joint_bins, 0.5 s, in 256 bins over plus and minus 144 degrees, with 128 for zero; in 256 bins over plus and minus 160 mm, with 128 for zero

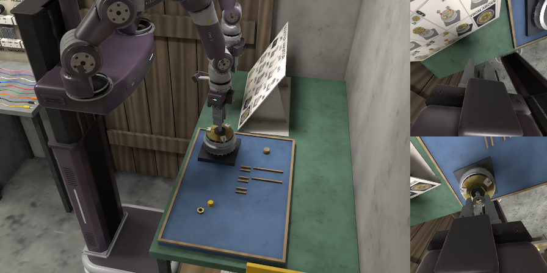R joints -29 43 18 100 -1 19 39, 397 -2 1018, 0 -1 -100, -17 -99 1, 28. L joints 10 27 29 108 0 17 -45, 388 249 1053, -1 0 -100, -57 -82 1, 22. Torso joints 903. Base. Camera 601 -1057 1849, -18 74 -65, 98 22 -2

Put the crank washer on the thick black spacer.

128 127 128 128 128 129 128 52 128 126 128 128 128 129 128 59 120 128 128 128
